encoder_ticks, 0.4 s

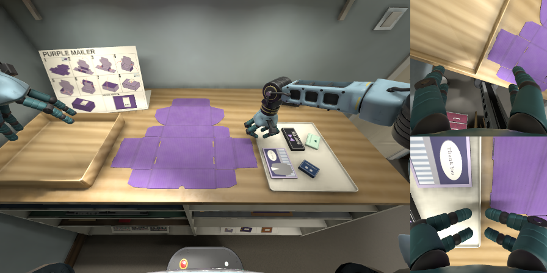R joints 107 35 -125 79 -70 69 126, 553 -229 34, 0 0 -100, 1 100 0, 18, tips 19 -17 109, 19 17 109, -19 17 109, -19 -17 109. L joints -2 120 6 96 -55 87 -60, 419 435 236, 4 -8 -100, 37 -92 9, 112, tips 19 66 131, 19 -66 131, -19 -66 131, -19 66 131. Torso joints 652. Base. Head 0 49. Camera 132 1 510, 66 0 -75, 0 -100 0
3264,2451,630,2945,1246,2837,3482,18,19,-17,109,19,17,109,-19,17,109,-19,-17,109,2026,3416,2118,3139,1418,3043,1364,112,19,66,131,19,-66,131,-19,-66,131,-19,66,131,652,0,0,2048,2048,2602

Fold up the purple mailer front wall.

3264,2450,630,2942,1247,2837,3481,18,19,-17,109,19,17,109,-19,17,109,-19,-17,109,2276,3227,1861,3169,1361,3057,1663,112,19,66,131,19,-66,131,-19,-66,131,-19,66,131,652,0,0,2048,2047,2600
